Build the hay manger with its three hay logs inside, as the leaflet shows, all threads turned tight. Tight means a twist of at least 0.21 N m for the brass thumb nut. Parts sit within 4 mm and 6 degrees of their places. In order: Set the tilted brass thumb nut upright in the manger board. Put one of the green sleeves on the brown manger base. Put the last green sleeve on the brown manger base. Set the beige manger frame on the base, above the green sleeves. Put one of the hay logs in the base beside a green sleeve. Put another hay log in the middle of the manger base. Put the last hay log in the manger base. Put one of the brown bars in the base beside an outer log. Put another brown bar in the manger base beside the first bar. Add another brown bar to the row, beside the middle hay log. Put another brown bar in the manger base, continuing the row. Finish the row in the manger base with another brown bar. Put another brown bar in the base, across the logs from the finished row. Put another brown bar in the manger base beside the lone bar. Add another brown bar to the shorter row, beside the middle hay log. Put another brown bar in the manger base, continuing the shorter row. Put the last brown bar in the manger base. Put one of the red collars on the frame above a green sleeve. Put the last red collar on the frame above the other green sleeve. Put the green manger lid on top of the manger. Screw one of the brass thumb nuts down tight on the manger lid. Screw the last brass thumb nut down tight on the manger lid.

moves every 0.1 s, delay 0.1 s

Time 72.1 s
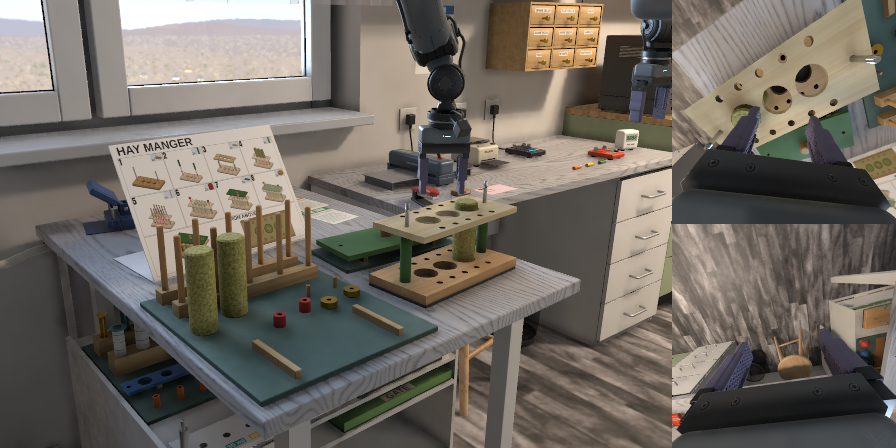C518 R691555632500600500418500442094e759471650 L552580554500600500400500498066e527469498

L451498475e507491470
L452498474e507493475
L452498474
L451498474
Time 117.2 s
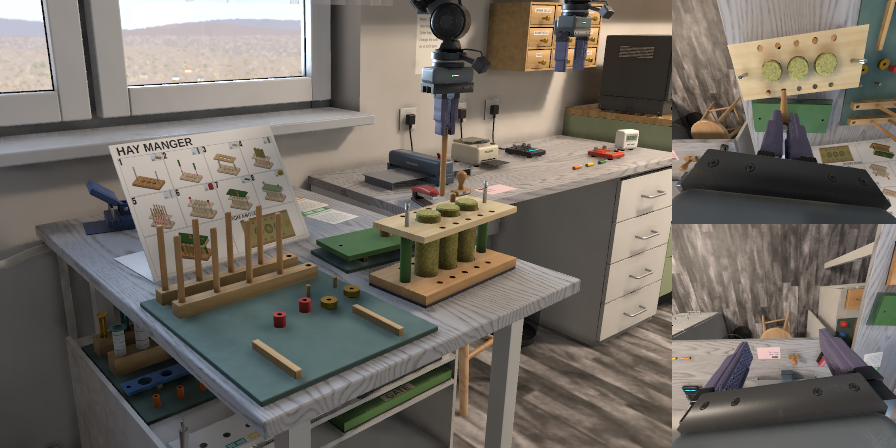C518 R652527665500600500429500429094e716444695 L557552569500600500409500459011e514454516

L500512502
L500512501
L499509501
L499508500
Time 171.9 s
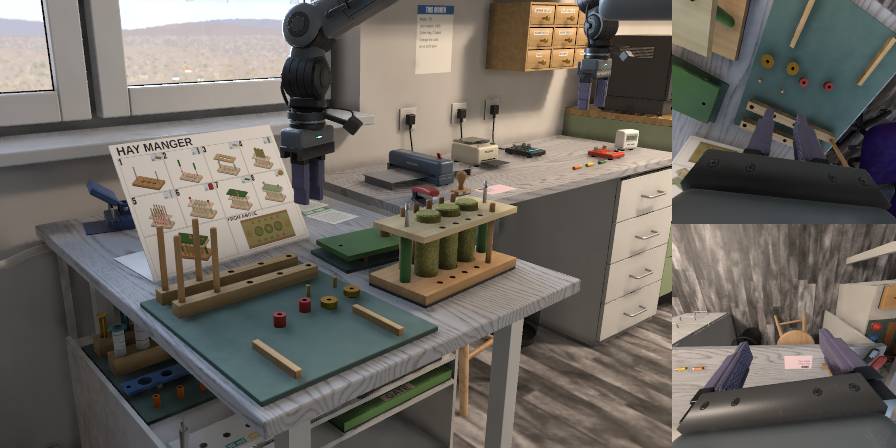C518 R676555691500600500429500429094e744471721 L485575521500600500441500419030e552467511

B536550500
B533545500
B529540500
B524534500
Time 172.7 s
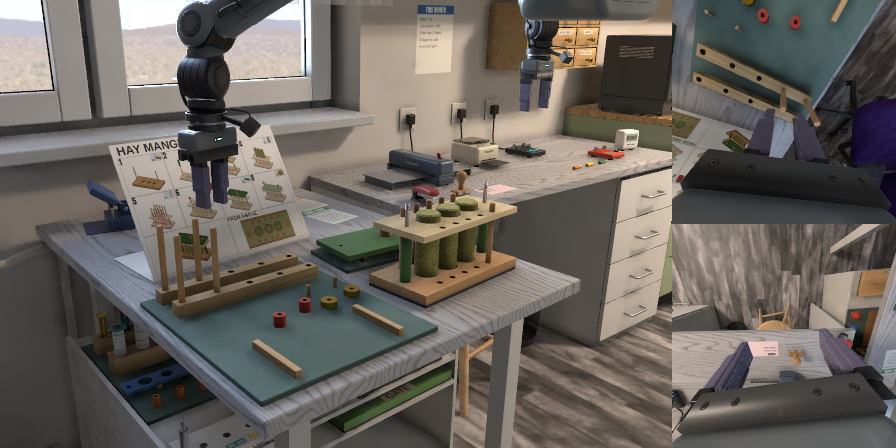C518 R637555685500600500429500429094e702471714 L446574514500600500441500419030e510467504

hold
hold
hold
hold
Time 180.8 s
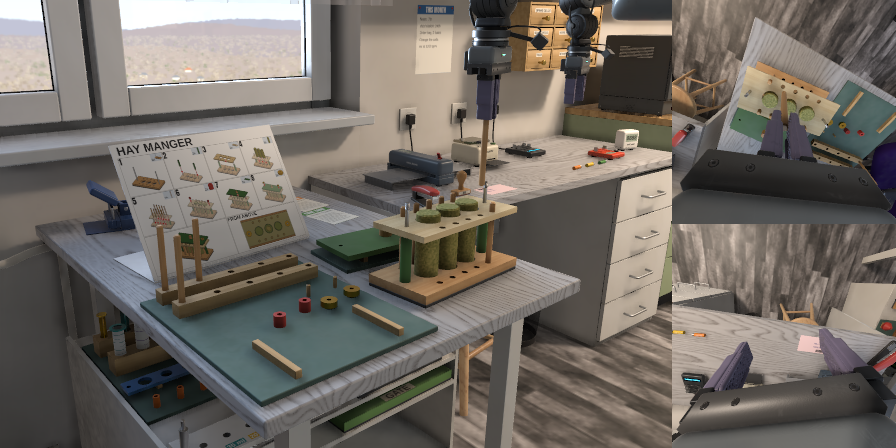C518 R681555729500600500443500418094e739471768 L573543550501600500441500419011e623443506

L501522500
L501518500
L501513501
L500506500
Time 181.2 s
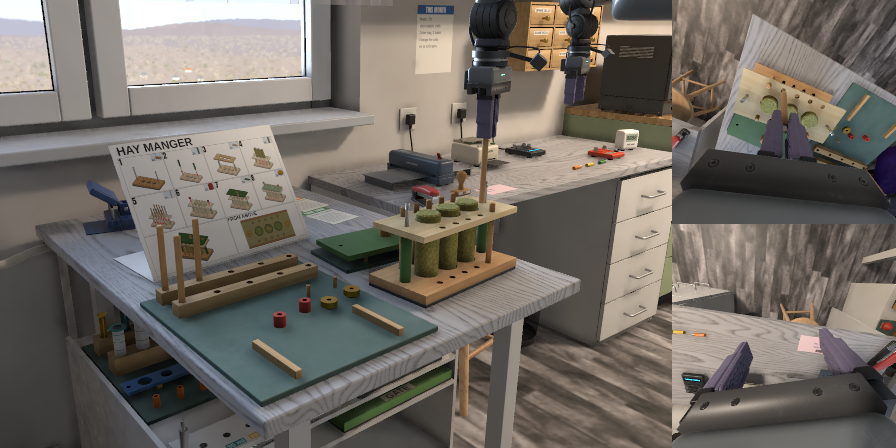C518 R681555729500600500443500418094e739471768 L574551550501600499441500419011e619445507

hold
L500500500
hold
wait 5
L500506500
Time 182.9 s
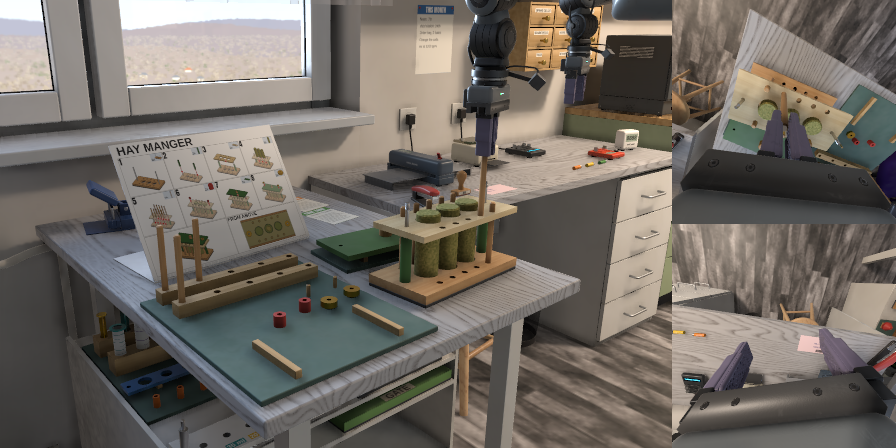C518 R681555729500600500443500418094e739471769 L574561551501600500441500419011e615447508

L500534499
L501536500
L501535500
L500528500
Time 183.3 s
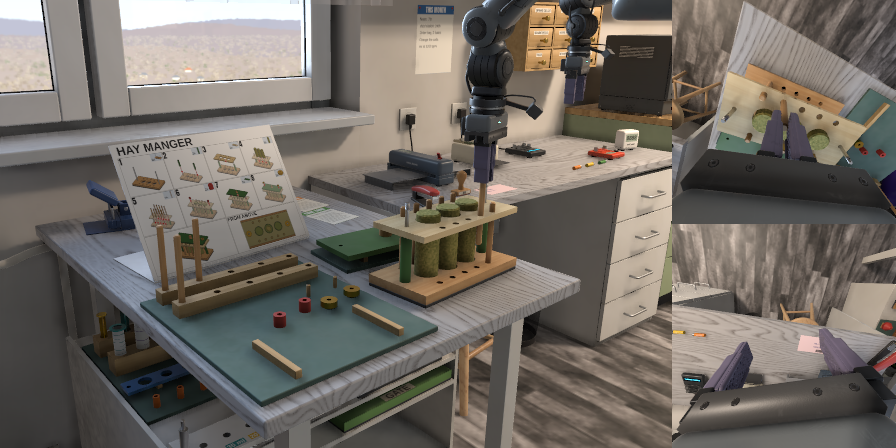C518 R681555729500600500443500418094e739471768 L574575551501600500441500419011e607452511

L500520499
L500514500
L500510500
L500510500
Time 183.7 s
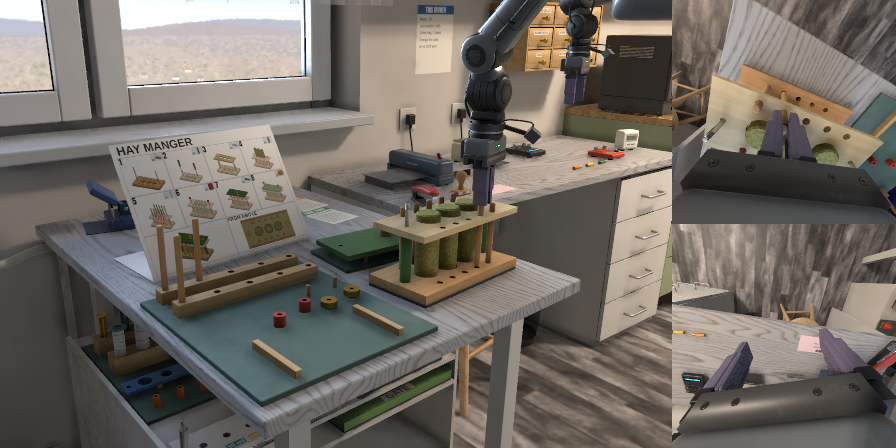C518 R681555729500600500443500418094e739471769 L574585550501600500441500419011e602456514

L500511500
L500509500
L501506500
L500503500
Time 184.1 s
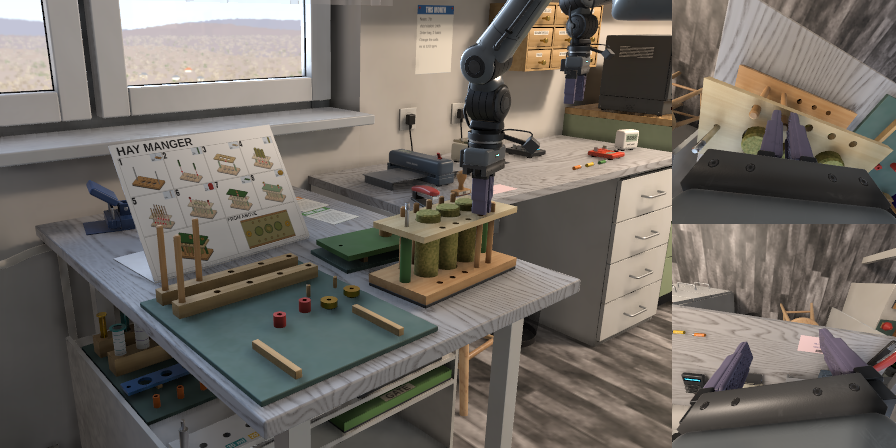C518 R681555729500600500443500418094e739471768 L574589551501600500441500419011e600459516

L500501500
hold
hold
L500500500501500500510
hold
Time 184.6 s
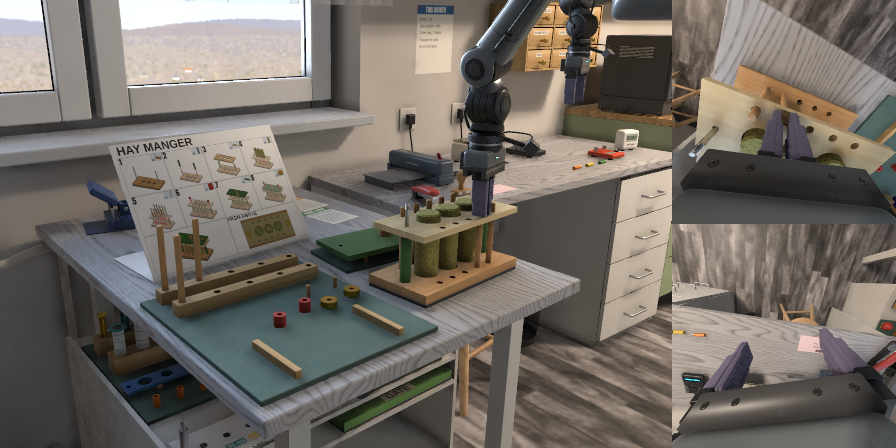C518 R681555729500600500443500418094e739471769 L574590551501600500441500419011e599459516

hold
hold
hold
hold
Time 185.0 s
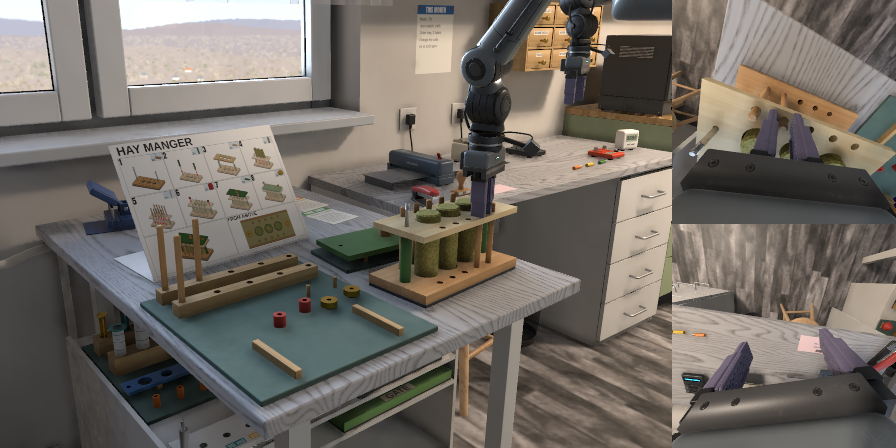C518 R681555729500600500443500418094e739471768 L574590551501600500441501419021e600459516

hold
hold
L500490499
L498479499
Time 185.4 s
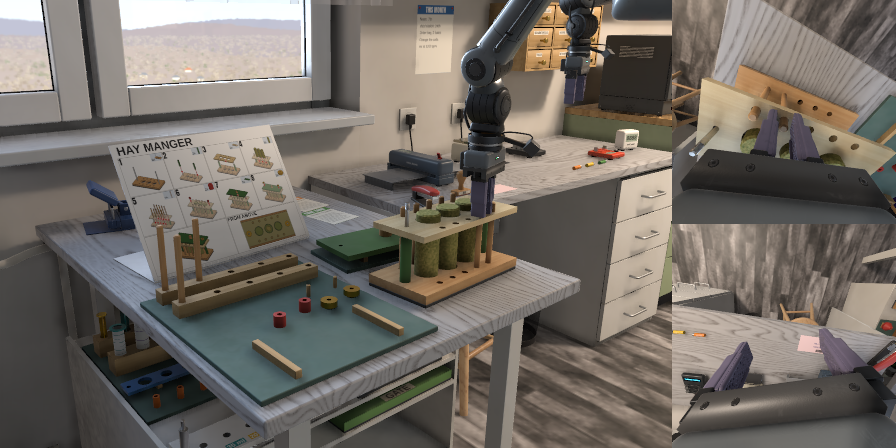C518 R681555729500600500443500418094e739471768 L574590551501600500441501419021e600459516

L490476497
L481478496500500500509e509495494
L469483493
L458489490
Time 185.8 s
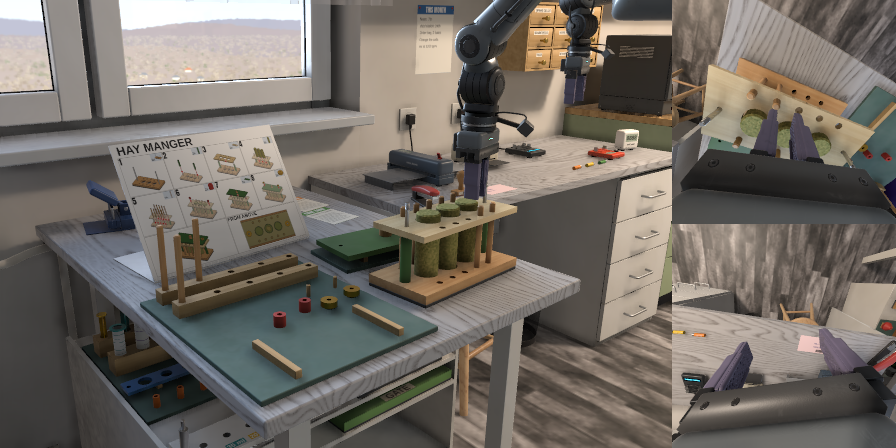C518 R681555729500600500443500418094e739471768 L568579549500600500441501419021e604455513

L451491488
L449492487499500500500
L449493487
L450495488
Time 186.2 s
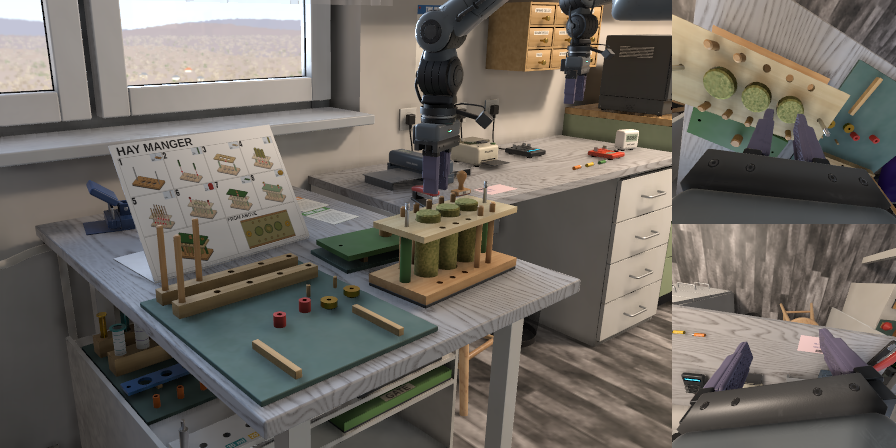C518 R681555729500600500443500418094e739471768 L549576544501600500441500419030e598459517

L456498489
L461502490
L460506489
L455510488
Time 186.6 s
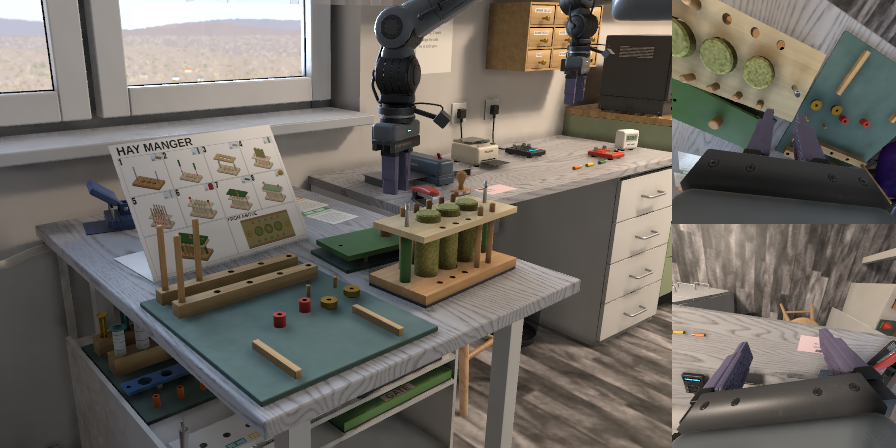C518 R681555729500600500443500418094e739471769 L527575539501600500441501419030e589465525

L458511489
L465509491
L475507492
L483504495
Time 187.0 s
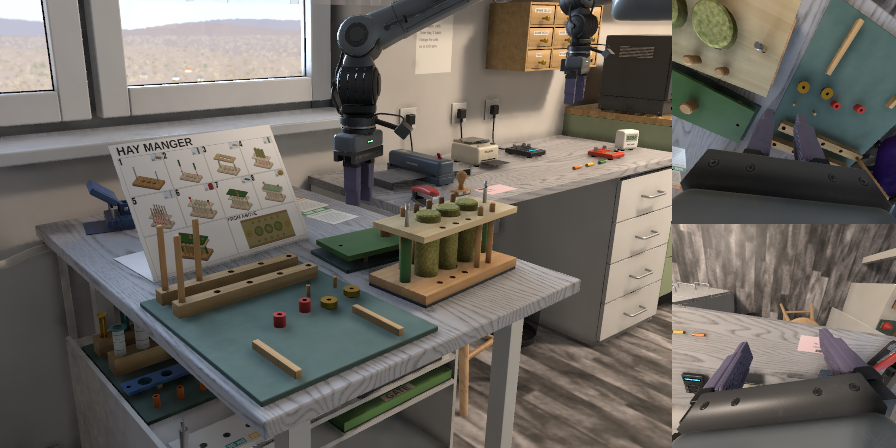C518 R681555729500600500443500418094e739471769 L512579536501600500441501419030e577475542

L491501497
Le498498503
hold
hold
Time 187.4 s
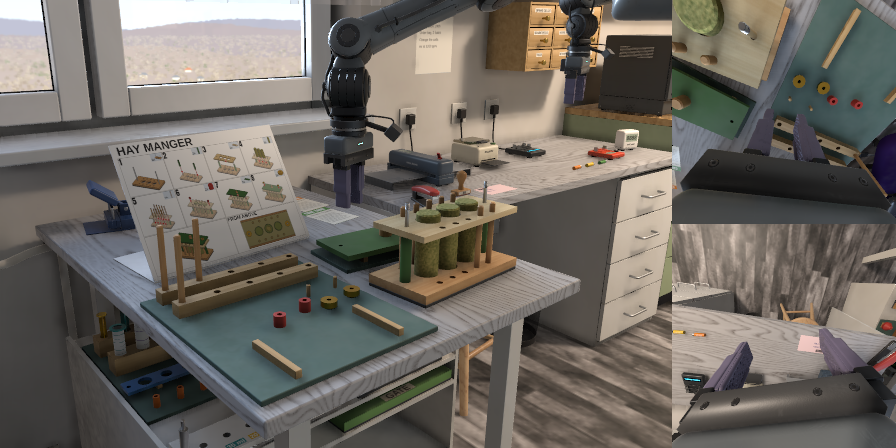C518 R681555729500600500443500418094e739471769 L507580535501600500441500419030e572479551

hold
B501501500
B505504500
B513511500
B522518500
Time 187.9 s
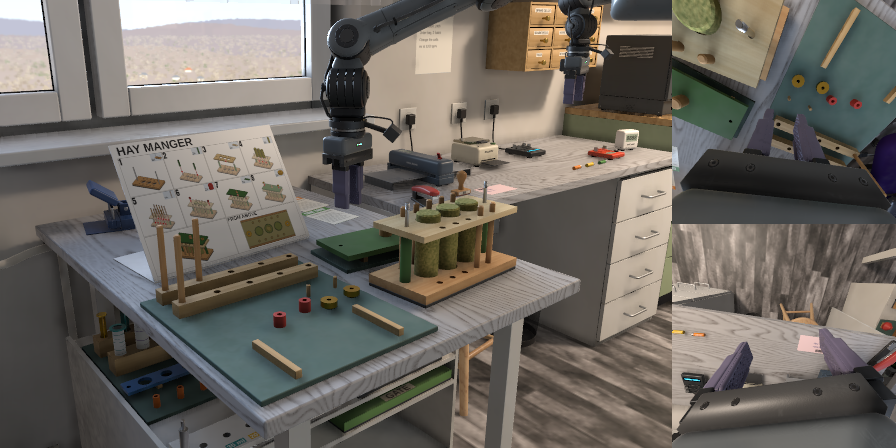C518 R680555729500600500443500418094e738471768 L506581534501600499441500419030e572478551

B531525500
B538531501
B543536501
B547539500
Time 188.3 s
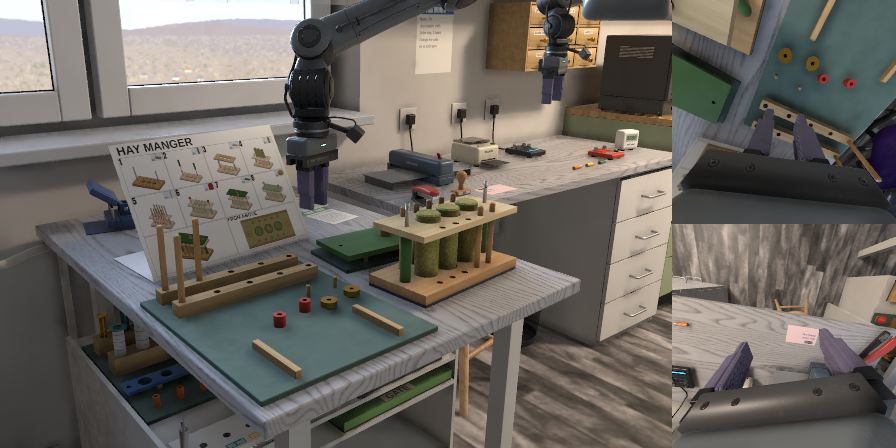C518 R661555727500600500443500418094e722471767 L487580533500600500441500419030e555478549

B549540500
B549540501
B548539501
B544536500
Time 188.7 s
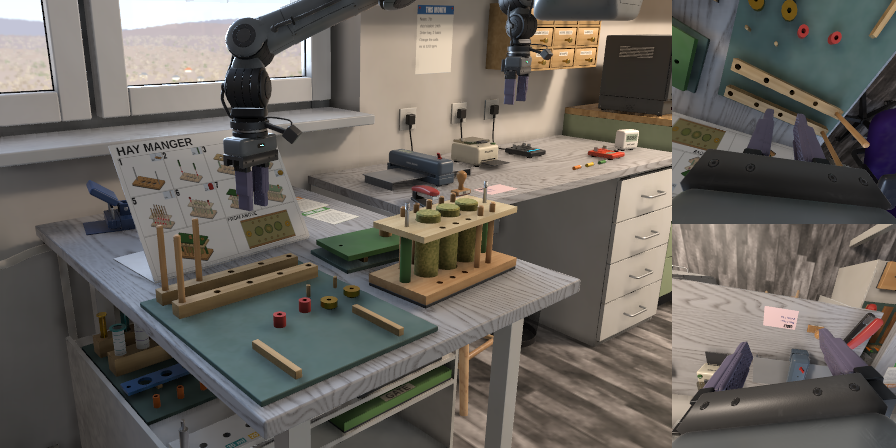C518 R633555725500600500443500418094e694471765 L459580530500600500442500419030e528478547

B539532500
B532526500
B524519500
B516512500
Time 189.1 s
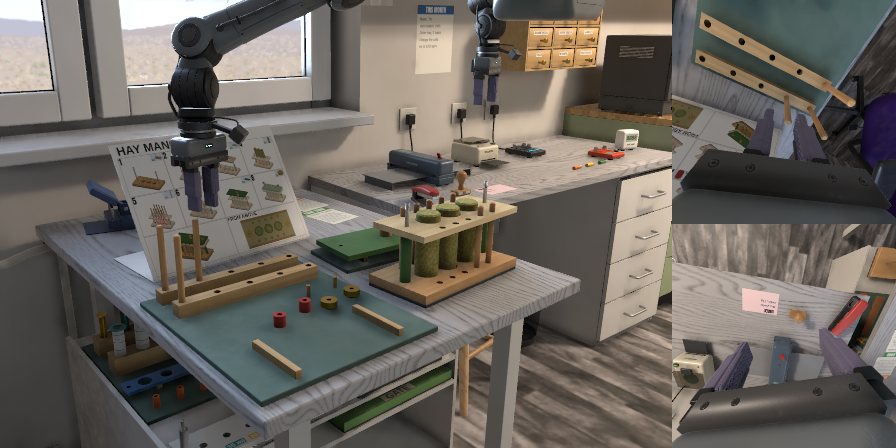C518 R611555723500600500443500418094e671471763 L438580528500600500442500419030e505478545

B506506501
hold
hold
hold
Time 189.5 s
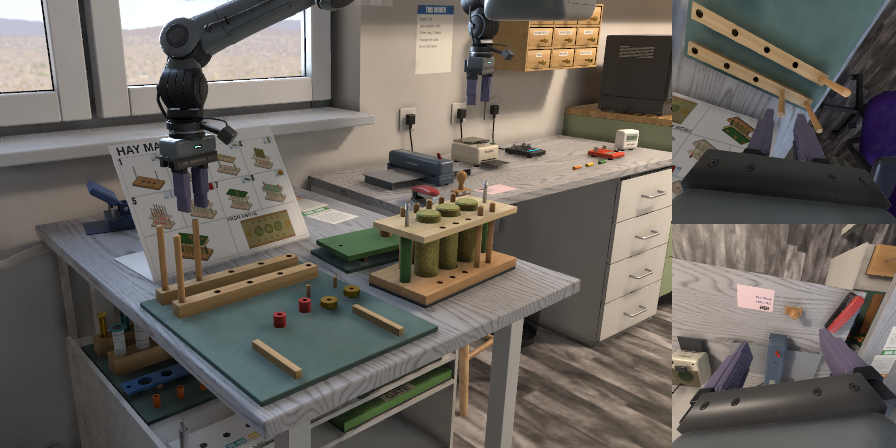C518 R608555723500600500443500418094e666471763 L435580527501600499442500419030e500478545

hold
hold
hold
hold
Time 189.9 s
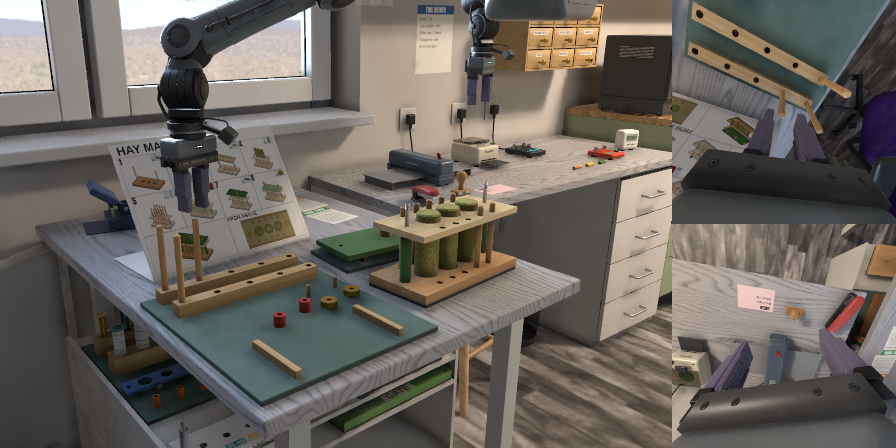C518 R608555723500600500443500418094e666471763 L435580528500600499442500419030e500478545

L500500501
L500500502
hold
hold
hold
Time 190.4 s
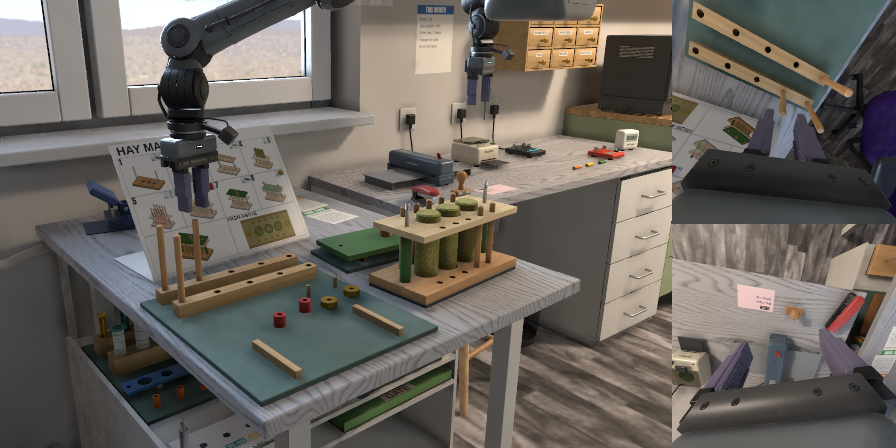C518 R608555723500600500443500418094e666471763 L435580528500600500442500419030e500478544

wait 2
L500507501
L500513502
L501517502
L500517500
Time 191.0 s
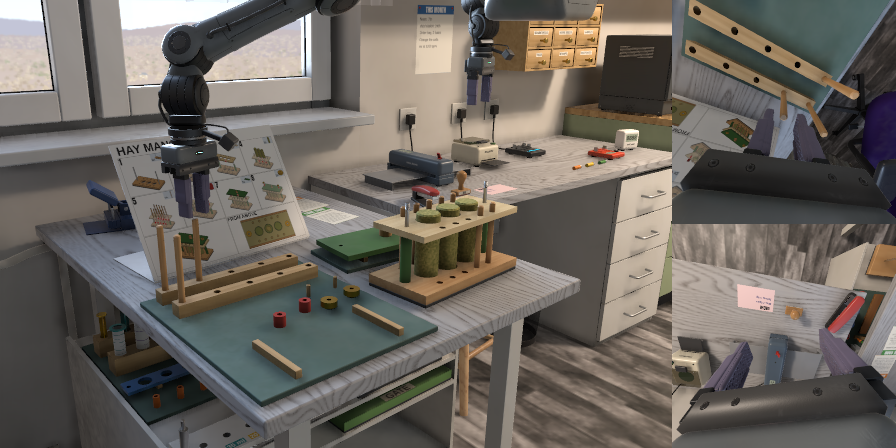C518 R608555723500600500443500418094e666471763 L435584529501600500442500419030e500480547

L500514499
L500510501
L499505500
hold
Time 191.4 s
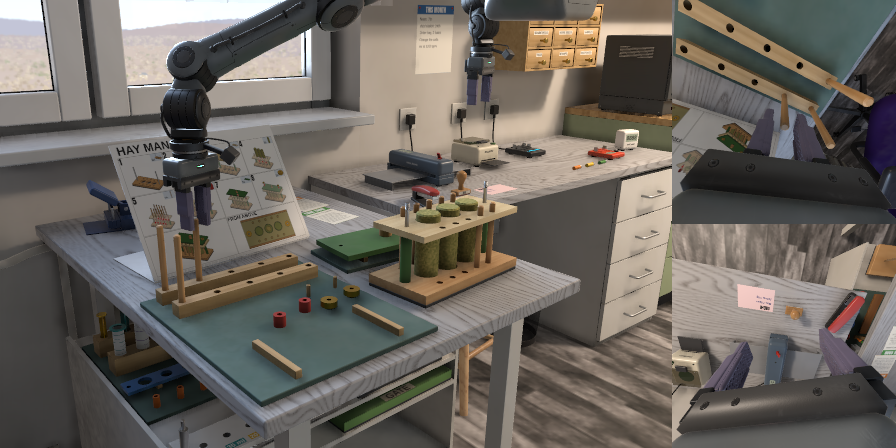C518 R608555723500600500443500418094e666471763 L435589529501600500442500419030e499487553

hold
L500500500500500500470
hold
hold
hold
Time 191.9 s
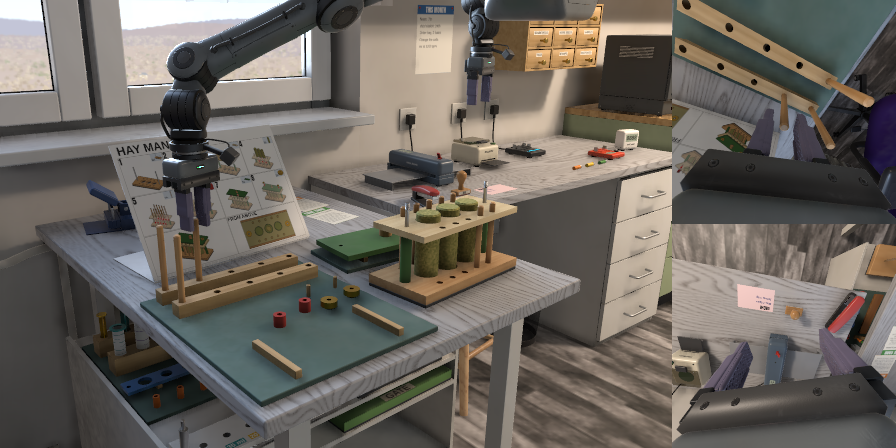C518 R608555723500600500443500418094e666471763 L435589529501600500442500419028e499487554

hold
hold
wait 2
L500490500
L501478500
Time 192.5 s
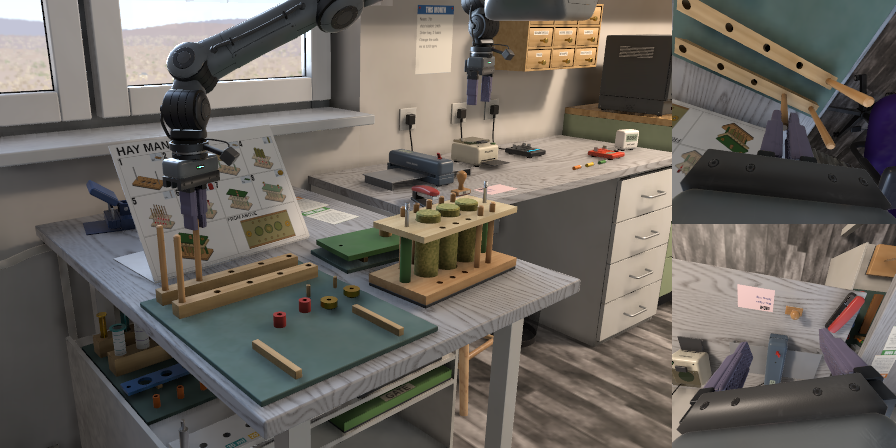C518 R608555723500600500443500418094e666471763 L435589529501600500442500419011e499487554

L503464500
L507456503
L516459507500501500500
L527468511501502499500
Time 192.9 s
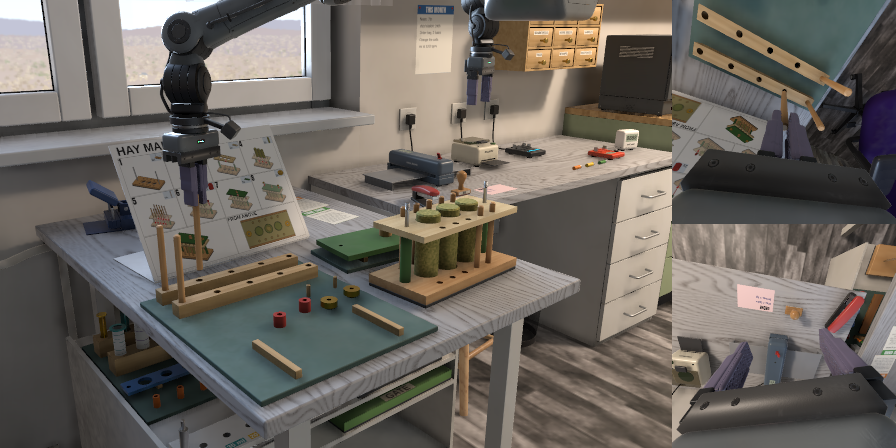C518 R608555723500600500443500418094e666471763 L436575529500600499442499419011e503474538

L538477515501505499500
L544483518501509499500
L548485520501509499500
L548486521501507499500
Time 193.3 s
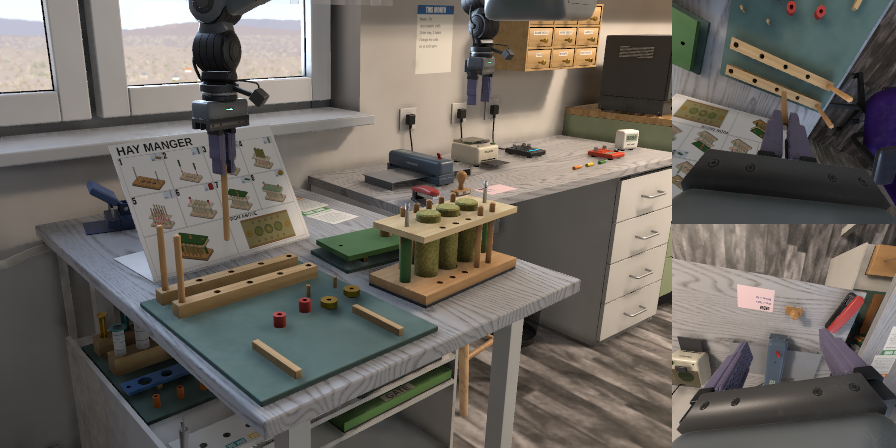C518 R608555723500600500443500418094e666471763 L451564535500600499435499424011e516463519

L548487520500507499500
L549487520500507499500
L549487520501507499500e526490483
L548487520501507499500
